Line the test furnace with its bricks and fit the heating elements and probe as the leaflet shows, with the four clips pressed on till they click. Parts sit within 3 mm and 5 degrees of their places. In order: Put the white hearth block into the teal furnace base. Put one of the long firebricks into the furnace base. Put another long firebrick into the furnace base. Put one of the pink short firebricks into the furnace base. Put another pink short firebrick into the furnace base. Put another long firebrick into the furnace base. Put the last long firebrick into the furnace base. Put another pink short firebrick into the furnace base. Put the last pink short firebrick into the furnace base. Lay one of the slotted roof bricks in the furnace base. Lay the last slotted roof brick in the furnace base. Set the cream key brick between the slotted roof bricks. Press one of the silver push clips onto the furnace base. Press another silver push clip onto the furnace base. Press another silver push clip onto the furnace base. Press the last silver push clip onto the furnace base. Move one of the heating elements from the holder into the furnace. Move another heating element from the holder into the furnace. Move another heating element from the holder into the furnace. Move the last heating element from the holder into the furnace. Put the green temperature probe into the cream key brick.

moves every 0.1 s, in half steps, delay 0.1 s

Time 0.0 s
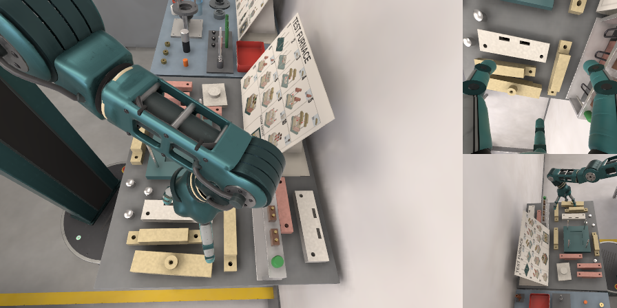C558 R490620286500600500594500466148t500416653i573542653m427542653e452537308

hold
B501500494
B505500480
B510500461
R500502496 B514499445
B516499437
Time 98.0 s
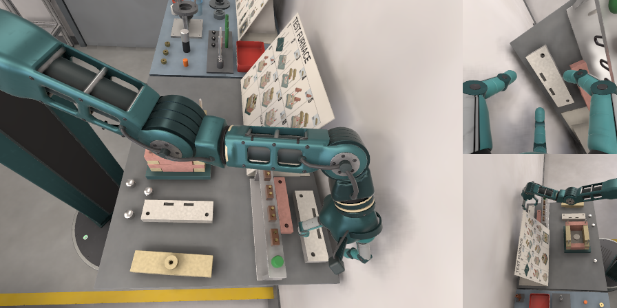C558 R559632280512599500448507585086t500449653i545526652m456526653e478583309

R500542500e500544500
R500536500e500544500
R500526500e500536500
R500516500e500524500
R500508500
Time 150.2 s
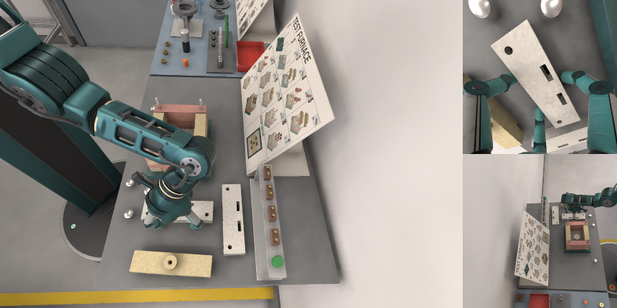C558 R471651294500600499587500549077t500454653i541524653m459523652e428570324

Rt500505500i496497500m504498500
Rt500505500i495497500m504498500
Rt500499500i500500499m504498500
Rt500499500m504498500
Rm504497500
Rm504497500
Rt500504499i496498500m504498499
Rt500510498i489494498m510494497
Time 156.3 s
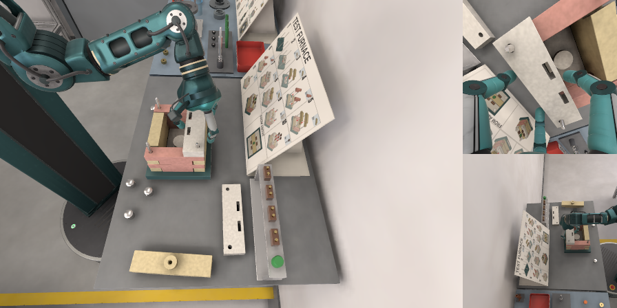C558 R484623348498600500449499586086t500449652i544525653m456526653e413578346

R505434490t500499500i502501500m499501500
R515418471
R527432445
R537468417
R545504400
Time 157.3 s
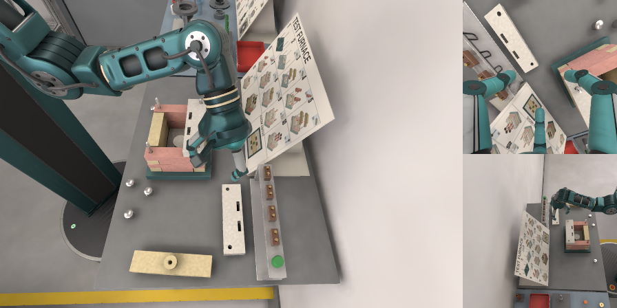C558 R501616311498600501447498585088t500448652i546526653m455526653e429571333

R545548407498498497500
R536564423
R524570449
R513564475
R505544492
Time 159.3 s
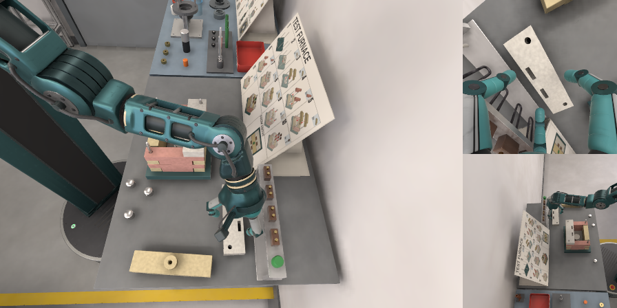C558 R509643294500600500447500585088t500448652i546526653m455526653e437572325

R500544500
R500540500
R498524501
R500508500499500498500
R500500500
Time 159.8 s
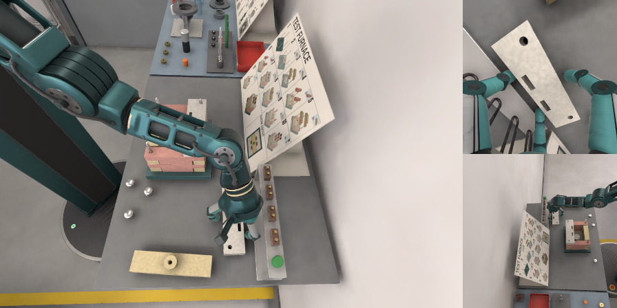C558 R509651294500600500447500585088t500448652i546526653m455526653e440570324

Rt500503500i498499500m502499500
Rt500505500i496498500m504498500
Rt500505500i496498500m504498500
Rt500505500i496498500m504498500
Rt500505500i496497500m504497500
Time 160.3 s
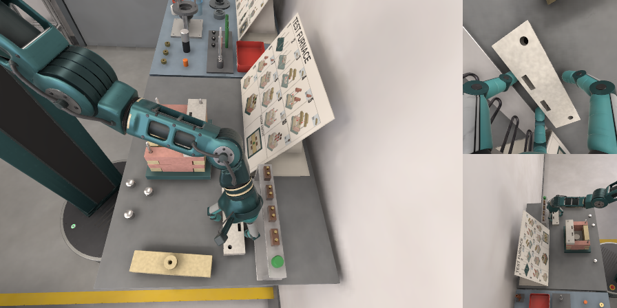C558 R509651294500600500447500585080t500453652i542525653m458524653e439571324

Rt500505500i496497500m504497500
Rt500505500i496497500m504497500
Rt500501500i496497500m504497500
Rt500499500i499500500m504497500
Rm505497500
hold
Rm501499500
Rt500506499i492496499m507496498
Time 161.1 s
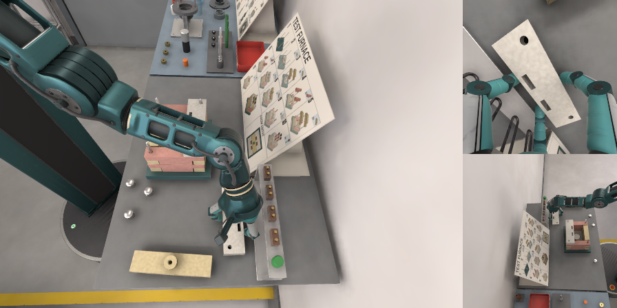C558 R509651294500600500447500585070t500457653i539523653m465520653e439571324

Rt500512498i485491497m514492496
Rt500515496i480488494m519489493
Rm517490494
hold
hold
R500496500t500508498e500494500
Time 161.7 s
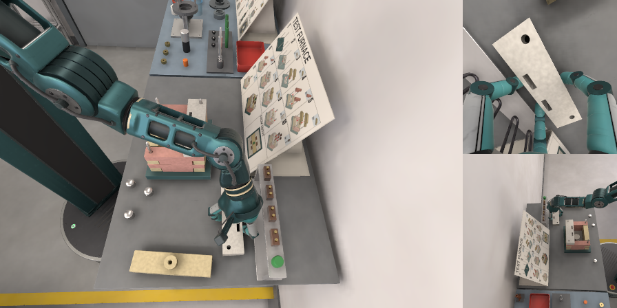C558 R509651294500600500447500585060t500465651i539523653m470517651e439571324

R500482500e500482500
R500464500e500466500
R500450500e497458499
R498442501e494458502
R500444500e496458500
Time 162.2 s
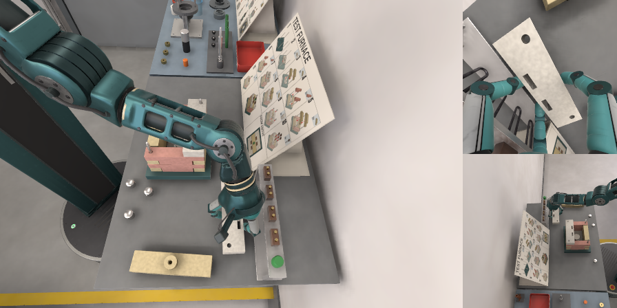C558 R509643294500600500447500585060t500465651i539523653m471517651e439565324

R500450500e500456500
R500460500e503452498
R500472500e506454498
hold
hold
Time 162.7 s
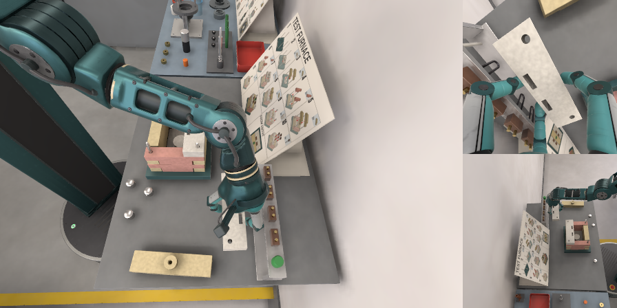C558 R509633294500600500447500584060t500465651i539523653m471517651e439552324

hold
hold
hold
R498468501
R494436506
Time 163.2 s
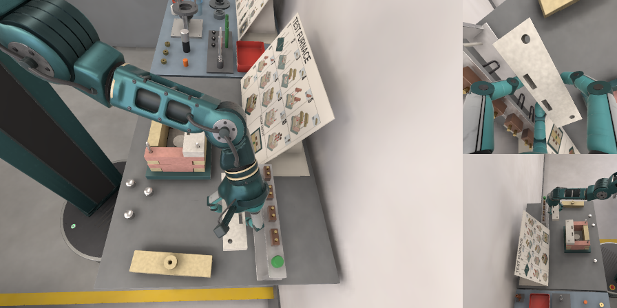C558 R509631294500600500447500585060t500465651i539523653m471517651e438554324

R483408518
R466402536
R447412558
R428436577
R415464587
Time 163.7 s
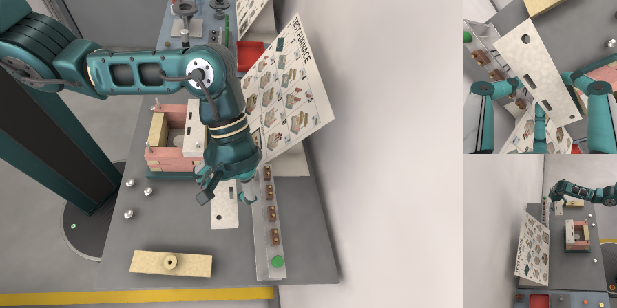C558 R499610305501600500447501585059t500466651i539523653m471517651e425564331

R413484594
R411496595500502504500
R411500595
R411500595501502502500
R411500595501502502500
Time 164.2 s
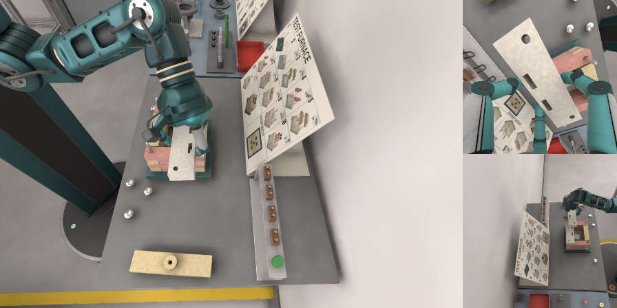C558 R476608328501600500447501585059t500466651i539523653m471517651e404572340

R413500591
R420504584
R442516561
R464526537
R485522517
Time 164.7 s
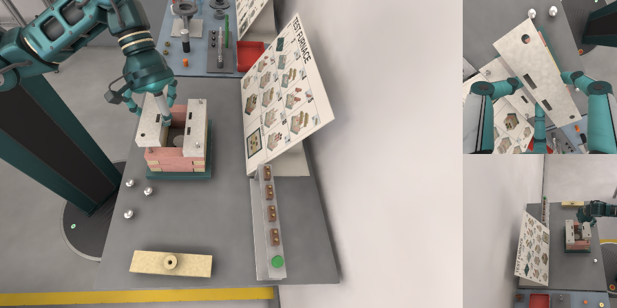C558 R459609345500600500448501585059t500466651i540523653m471517651e392574341

hold
hold
R500500500
hold
R503504501501502502500
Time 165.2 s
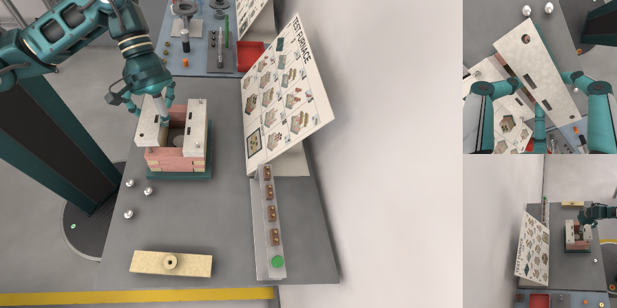C558 R458612347500600500448500585059t500466651i540523653m471517651e390574340

R506508501500502504500
R506512501
R503516501
R501520502
R498524501
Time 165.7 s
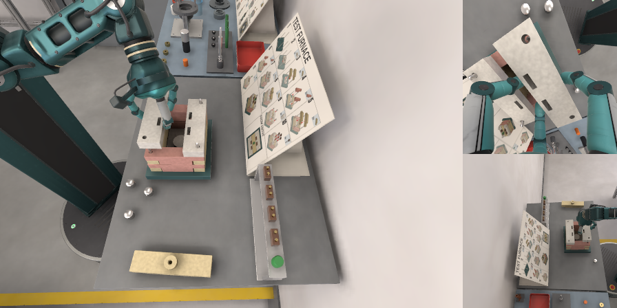C558 R459615347498600500449499586059t500466651i540523653m471517651e391574341

R498530501
R500536500
R500532500
R500522500
R499510498
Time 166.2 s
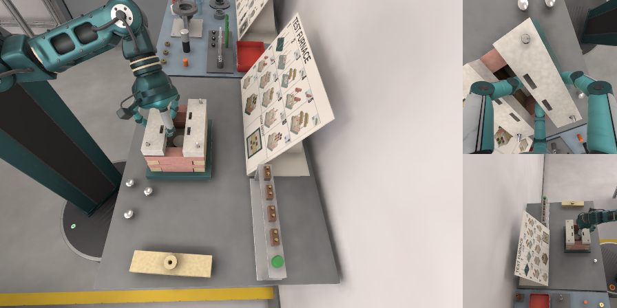C558 R459623347498600500449499586059t500466651i540523653m471517651e390574340

hold
hold
R500502500t500505498i481489495m511494496
Rt500497501i490494498m501500500
Rt500487502i501500500m489506502
Rt500485502i504502500m486508502
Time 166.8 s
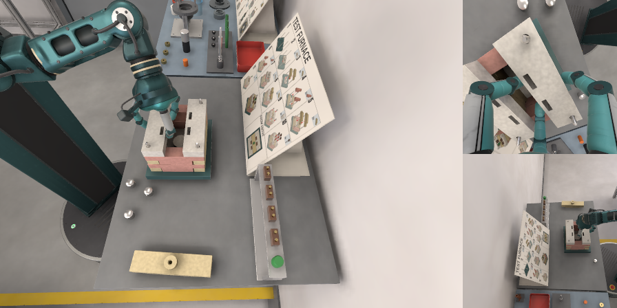C558 R459624347498600500449499586062t500464651i540523653m470517651e390574340

Rt500487501i504502500m485508501
Rt500494500i504502500m492504500
Rt500499500i501501500m498501500
hold
R500484500
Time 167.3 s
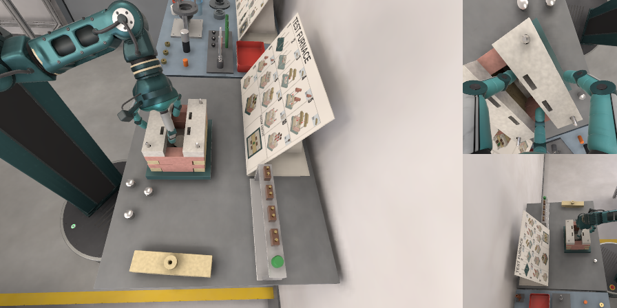C558 R459624347498600500449499586085t500449653i544525653m456526653e390574340

R500458500
R501428497500502500500t500505500i495497500m505497500
R501406490500504500500t500511500i490494500m509495500
R506394475499506498500t500512500i490494500m510494500
R513396456501512497500t500512500i489494500m511494500
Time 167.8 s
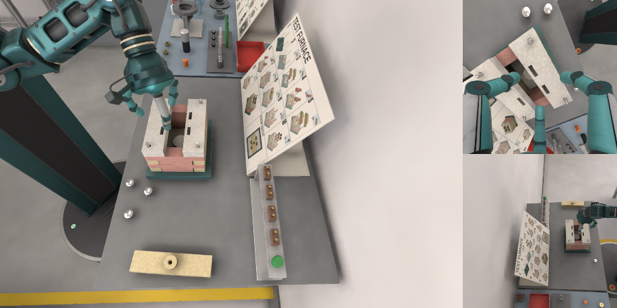C558 R459608346499600500450499587070t500457653i538522653m462522653e392574341

R517416430501520497500t500511500i489494500m511494500
R516448407500526500500t500507498i492495497m508495497
R514486392498530501500t500502500i499499500m502499500
R511516384498532504500t500503499i497498499m503498499
R510538385498530504500t500511497i487492496m514492496
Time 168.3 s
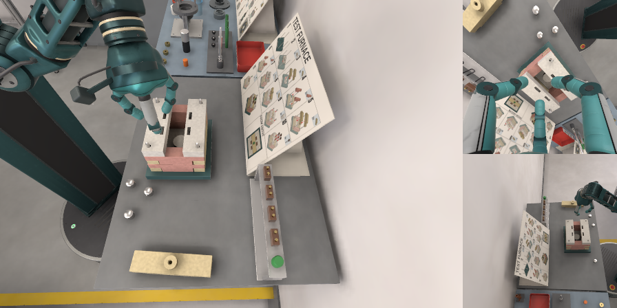C558 R463594325500600501469499595045t500469652i527515652m473515652e402572340

R512550388498530501500t500501500i500500501m501499500
R515558393497530499500t500503500i497498500m504498499
R518560394497530499500t500495502i506503502m494504502
R517560392497530499500
R517560392499530498500
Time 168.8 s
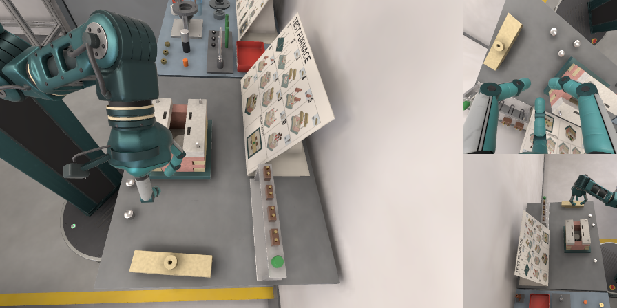C558 R467608294498600501498499600039t500472652i524514652m477514652e408570330

R515560393498530497500m498501501
R516560395498530497500
R514568406496526498500
R512580426497520499500
R508582452497514499500
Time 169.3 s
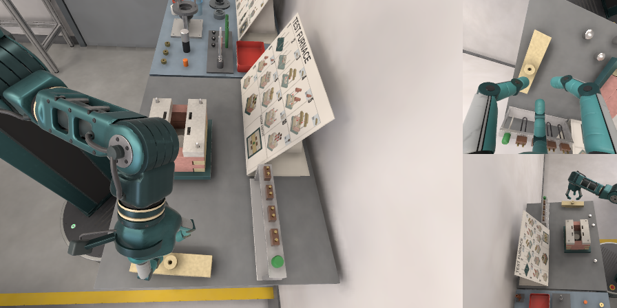C558 R471623270499600501520499598042t500471652i525514652m475515653e416566321

R505572478
R501550494
R498524501499500498500
hold
hold
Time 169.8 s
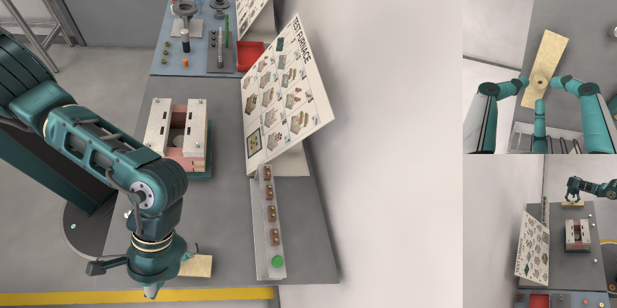C558 R472636266500600500524500597042t500471652i525514652m475515653e421563316

hold
R502516499
R500530500
R500536500
R500532500t500503500i499499501m503499500
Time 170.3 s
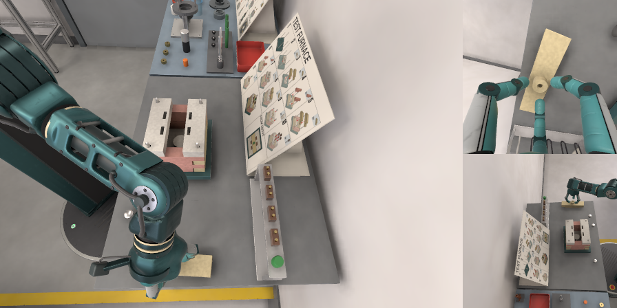C558 R472640266500600500524500597042t500471652i525514652m475515653e422562315

R500520500t500505500i497498501m505497500
Rt500505500i496498500
Rt500505500i495497500m505497500
Rt500505500i495497500m505497500
Rt500505500i495497500m505497500
